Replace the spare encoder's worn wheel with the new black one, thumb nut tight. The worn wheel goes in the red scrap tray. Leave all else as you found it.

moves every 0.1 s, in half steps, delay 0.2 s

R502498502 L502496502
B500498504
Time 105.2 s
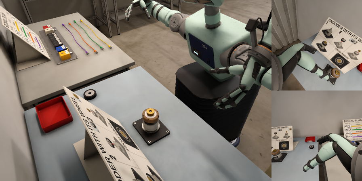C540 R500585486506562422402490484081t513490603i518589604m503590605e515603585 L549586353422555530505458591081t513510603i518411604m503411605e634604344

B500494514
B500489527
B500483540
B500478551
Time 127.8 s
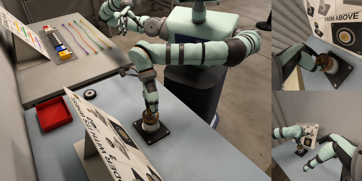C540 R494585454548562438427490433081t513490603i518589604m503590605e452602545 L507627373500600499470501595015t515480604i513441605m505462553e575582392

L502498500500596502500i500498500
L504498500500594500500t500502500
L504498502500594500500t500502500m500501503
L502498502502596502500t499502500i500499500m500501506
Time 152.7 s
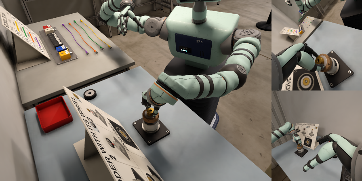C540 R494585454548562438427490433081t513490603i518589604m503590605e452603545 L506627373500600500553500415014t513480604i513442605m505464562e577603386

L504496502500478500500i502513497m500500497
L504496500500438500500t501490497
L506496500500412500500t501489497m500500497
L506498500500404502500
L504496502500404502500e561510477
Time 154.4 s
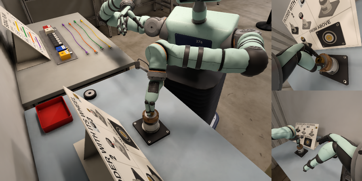C540 R494585454548562438427490433081t513490603i518589604m503590605e452603545 L506627373499600501514500599013t514478604i514443606m505462552e585585385

L504494502498464500500
hold
L504496502
hold
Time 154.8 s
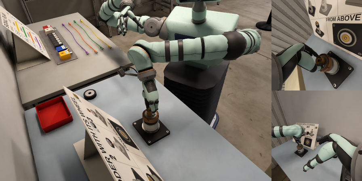C540 R494585454548562438427490433081t513490603i518589604m503590605e452602545 L506626373500600500462500592013t514479604i514443606m505462552e573578396

Lt500494499i500506498
L504496502500504500500t499500500i500501500
L504496502500528500500t500501500i500499500
L504498502500564500500t500502500i500499500
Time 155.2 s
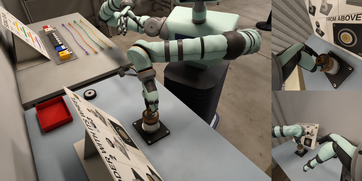C540 R494585454548562438427490433081t513490603i518589604m503590605e452603545 L506626373500600500462500593014t514479604i513443605m505462552e573578396

L504498502500586500500t500502500i500499500e561550439
L504498500500594500500t500503500i500498500
L504498500502596502500i501498500
L502496500502596502500t500501500
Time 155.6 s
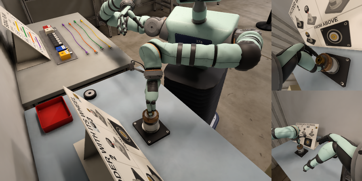C540 R494585454548562438427490433081t513490603i518589604m503590605e452603545 L507626374500600500512500599018t514481604i513440606m505462552e582583387

L502498500500594500500t500501500i500498500m500501502
L504498500500594500500m500501506
L504498500502596502500t499501500m500502506
L504498500502596502500i499499500m500501506
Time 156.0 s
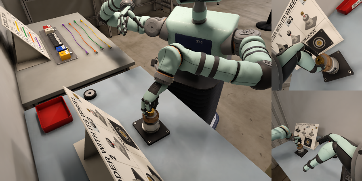C540 R494585454548562438427490433081t513490603i518589604m503590605e452603545 L506626374501600499576500565020t514483604i514438606m505463554e596596378

L502500500502596500500m500499504
L500500502502596500500m500499503
L502498502502596500500t500501501m500499502
L502498500500596500500
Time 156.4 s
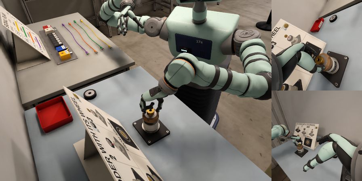C540 R494585454548562438427490433081t513490603i518589604m503590605e452603545 L507626373501600500600499497021t513484604i513437606m505464561e599606376

L502498502500594500500
L502496502500594500500
L502496502500574500500
L502496504498534500500
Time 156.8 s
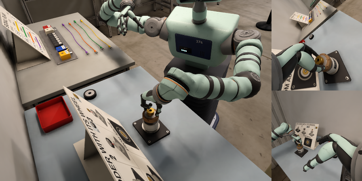C540 R494585453548562438427490433081t513490603i518589604m503590605e452603545 L507626373500600501572500431022t513485605i513437606m505463562e587607381

L504498504498508500500
hold
hold
L504496502
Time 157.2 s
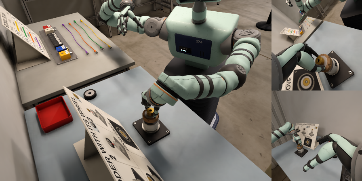C540 R494585454548562438427490433081t513490603i518589604m503590605e452603545 L506627373499600501553501415022t513485605i513437606m505463562e577603386

Lt500496500i500504500
Lt500494500i500507500
Lt500494500
Lt500496499i500504499
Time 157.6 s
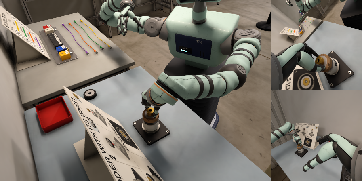C540 R494585454548562438427490433081t513490603i518589604m503590605e452603545 L506626373500600501553501415019t513483605i513438606m505463562e577603386

L504498502500494500500t500492498i501508498m500500499
L504496502498458500500t501488497i502512497m500500497
L504496500498422500500t501487497i502513497
L506496500500406500500m500500497
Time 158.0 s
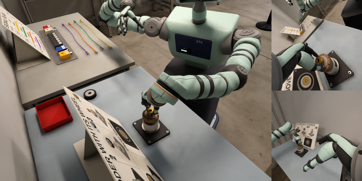C540 R494585454548562438427490433081t513490603i518589604m503590605e452603545 L506626373500600500558500419014t513479605i513443605m505463562e577603386

L506496500502402502500m500500497
L504496502500404502500
L504496502500404502500m500500497
L504496502500402502500
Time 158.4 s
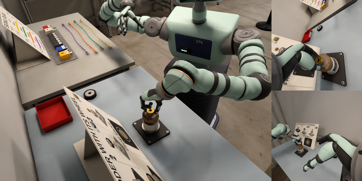C540 R494585454548562438427490433081t513490603i518589604m503590605e452603545 L506626373501600500597499477012t512478604i514442606m505463558e594608378

L504496500500402502500e500464502
L504496502500402502500t503489497m500500498
L504496502500402500500
L504496500500402500500
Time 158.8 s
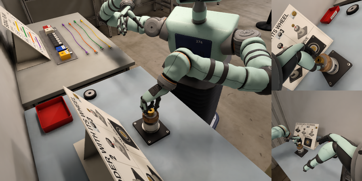C540 R494585454548562438427490433081t513490603i518589604m503590605e452603545 L506626373500600500588500548012t512477604i514442606m505463555e600601376

L504496500498402500500m500499499
L504496502498402500500
L504496502500402498500
L504496500500404498500
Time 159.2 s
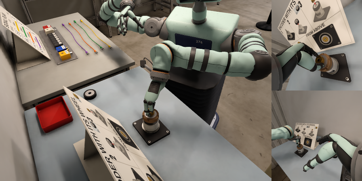C540 R494585454548562438427490433081t513490603i518589604m503590605e452603545 L506626373499600500531500595013t514478604i514442606m505463553e590589381

L504496502498410498500
L504494502498444500500
L504494502498482500500
hold
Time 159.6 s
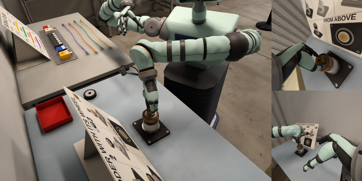C540 R494585454548562438427490433081t513490603i518589604m503590605e452602545 L506626373500600500465500593013t514478604i514443606m505462553e575579394

hold
L504496502500502500500t500491498i500509497
L504496502500512500500t500497499i500503499
L504498502500546500500t500501500i500499500
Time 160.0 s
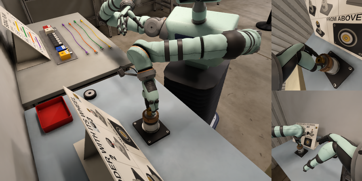C540 R494585454548562438427490433081t513490603i518589604m503590605e452602545 L506626373500600499462501592013t514478604i514443606m505462553e573578396

L504498502502580500500t500501500i501499500
L504496500502594502500t500502500i501499500
L504496500500596502500t500503500i501499500
L502498500500594500500t499505500i500496500m500500501
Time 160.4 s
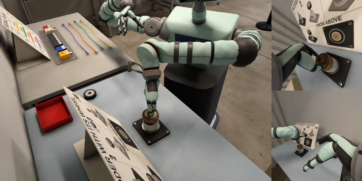C540 R494585454548562438427490433081t513490603i518589604m503590605e452603545 L507626374500600500503500600016t515479604i514440606m505462553e580581389

L502498500500596500500i499496500m500501504
L504498500502596502500t499503500i499498500m500502506
L504498500502596502500t499501500m500501506
L504498500502596502500m500500505
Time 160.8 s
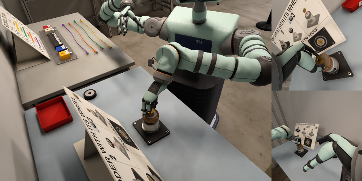C540 R494585454548562438427490433081t513490603i518589604m503590605e452603545 L507626374501600500570500572021t514484604i514436606m505463555e595593379

L502498500502596502500
L502498500502596500500m500500502
L502498500500596500500
L502498500500594502500
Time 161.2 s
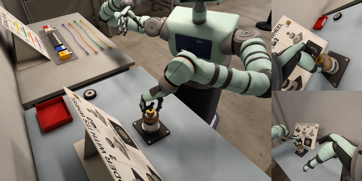C540 R494585454548562438427490433081t513490603i518589604m503590605e452603545 L507626373500600500600500506022t513485604i513437606m505464561e600604376

L502498502500596500500
L502496502500596500500
L502496502500588500500
L502498504498554500500
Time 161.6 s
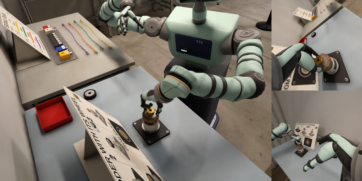C540 R494585453548562438427490433081t513490603i518589604m503590605e452603545 L507626373500600501578500437022t513485604i513437606m505464562e590607379

L502498504498518500500
hold
L506496502
hold
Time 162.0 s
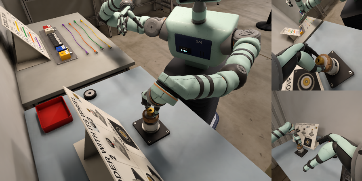C540 R494585454548562438427490433081t513490603i518589604m503590605e452603545 L506626373499600501553501415022t513485604i513437606m505464562e577603386

hold
Lt499497500i499504499
Lt499495500i499506499
hold
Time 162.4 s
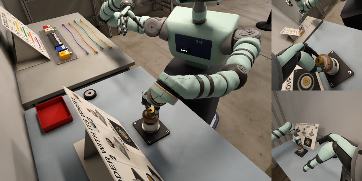C540 R494585454548562438427490433081t513490603i518589604m503590605e452603545 L506626373500600501553501415022t513484604i513437606m505464562e577603386

Lt500496500i500504500
Lt501500500i500499500
Lt501496499i501504499
Lt501492498i502509498m500500498
Lt501489497i502511497m500500497
L504496502500494500500i501510498
L504496502500460500500t501489498i501511498m500500497
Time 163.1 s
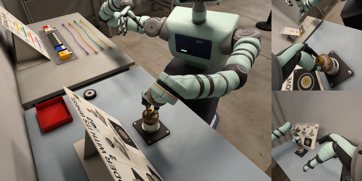C540 R494585454548562438427490433081t513490603i518589604m503590605e452603545 L506626373500600501553501415014t513479604i513442605m505464562e577603386

L504496502500422500500
L506496500500406500500m500500497
L506498500500404500500
L504498500500402502500e555498482
